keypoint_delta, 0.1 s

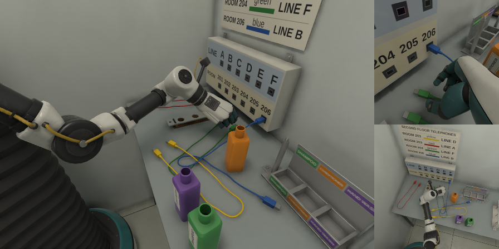R 134 376 536, 39 82 42, 74 0 -67, 17, tips 15 24 124, 15 69 125, 6 44 74, -10 40 66, -22 39 60. Base. Camera 442, -1 60 80, 100 2 0

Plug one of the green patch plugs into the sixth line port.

R502502501503501497497501503t499500499i500500500m500499500r500499500l500500500 B500500500
